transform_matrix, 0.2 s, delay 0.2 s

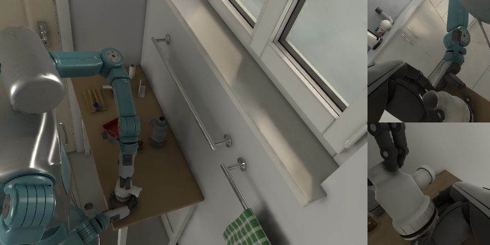R 337 -59 780, 36 88 -31, 93 -37 0, 51, tips 15 12 124, 20 78 125, 4 79 125. L 335 -53 894, 0 1 -100, 15 99 1, 32, tips 16 -23 124, 22 -69 125, 4 -70 125. Base. Camera 184 -605 1949, 34 56 -76, 93 -31 19
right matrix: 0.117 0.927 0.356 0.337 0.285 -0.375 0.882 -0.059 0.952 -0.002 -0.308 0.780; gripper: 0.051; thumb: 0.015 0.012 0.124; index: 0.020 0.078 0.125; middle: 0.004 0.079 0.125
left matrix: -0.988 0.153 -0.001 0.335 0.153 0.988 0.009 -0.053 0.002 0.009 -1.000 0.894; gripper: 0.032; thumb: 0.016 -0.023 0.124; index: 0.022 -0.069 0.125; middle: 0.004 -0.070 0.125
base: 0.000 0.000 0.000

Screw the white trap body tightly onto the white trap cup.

right matrix: 0.117 0.928 0.354 0.338 0.285 -0.373 0.883 -0.059 0.951 -0.002 -0.308 0.780; gripper: 0.037; thumb: 0.017 0.053 0.113; index: 0.021 0.052 0.119; middle: 0.004 0.066 0.122
left matrix: -0.605 0.796 -0.001 0.335 0.796 0.605 0.006 -0.051 0.005 0.003 -1.000 0.894; gripper: 0.017; thumb: 0.016 -0.039 0.120; index: 0.021 -0.058 0.122; middle: 0.004 -0.066 0.123
